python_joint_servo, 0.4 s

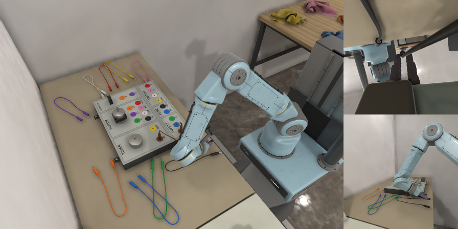R joints 24 41 21 114 -60 103 -32, 368 -112 48, -79 -24 -56, 29 -96 0, 11. Torso joints 428. Base. Camera 795 353 918, -32 -59 -74, -87 49 -2
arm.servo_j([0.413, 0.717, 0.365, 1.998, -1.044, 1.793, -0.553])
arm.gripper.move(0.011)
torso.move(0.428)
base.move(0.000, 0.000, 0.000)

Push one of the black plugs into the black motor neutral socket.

arm.servo_j([0.487, 0.463, 0.419, 2.012, -1.025, 1.734, -0.718])
arm.gripper.move(0.000)
